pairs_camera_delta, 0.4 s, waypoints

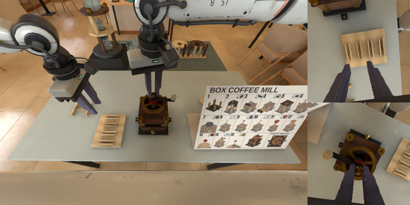R -2 -35 411, 0 58 81, -96 21 -15, 17. L -233 16 430, 0 58 81, -1 81 -58, 38. Base. Head 0 54. Camera 537, 0 -58 -81

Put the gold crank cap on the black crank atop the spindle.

R: position x=+0 y=+5 z=+7 rotation rx=-0.4 ry=+0.2 rz=+0.5 grip=-17 | L: position x=-1 y=+0 z=-1 rotation rx=+0.0 ry=-0.1 rz=+0.1 | head pan=-0.3 tilt=-0.2
